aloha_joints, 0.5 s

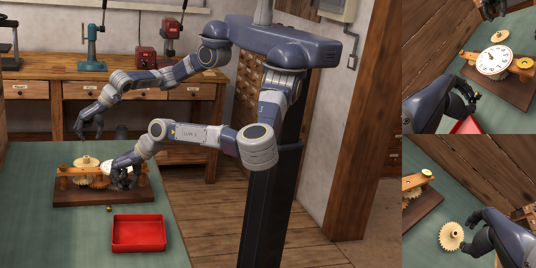R joints 68 58 -88 99 35 -67 40, 526 -295 128, 0 0 -100, 99 -14 0, 38, tips 15 21 125, 24 73 125, 7 73 125, -10 40 65, -21 39 59. L joints 41 73 -103 96 55 -45 28, 501 65 113, 0 0 -100, -77 63 0, 15, tips 15 -31 124, 23 -60 125, 6 -60 125, -10 -42 56, -22 -42 51. Torso joints 693. Base. Camera 870 1188 777, -44 -81 -38, -89 44 9
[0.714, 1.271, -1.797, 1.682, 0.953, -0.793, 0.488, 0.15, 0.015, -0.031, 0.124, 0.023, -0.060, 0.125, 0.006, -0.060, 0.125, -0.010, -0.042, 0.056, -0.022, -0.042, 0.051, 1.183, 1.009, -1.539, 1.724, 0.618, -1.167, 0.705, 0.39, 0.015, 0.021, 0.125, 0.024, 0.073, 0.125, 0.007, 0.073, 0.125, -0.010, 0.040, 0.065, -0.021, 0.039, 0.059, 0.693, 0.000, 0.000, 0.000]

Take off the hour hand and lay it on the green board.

[0.735, 1.142, -1.907, 1.531, 0.915, -0.625, 0.349, 0.01, 0.015, -0.042, 0.121, 0.023, -0.055, 0.123, 0.005, -0.055, 0.123, -0.010, -0.041, 0.057, -0.021, -0.041, 0.051, 1.096, 1.047, -1.469, 1.646, 0.620, -1.201, 0.745, 0.39, 0.015, 0.020, 0.125, 0.024, 0.073, 0.125, 0.007, 0.073, 0.125, -0.010, 0.040, 0.065, -0.021, 0.039, 0.059, 0.693, 0.000, 0.000, 0.000]
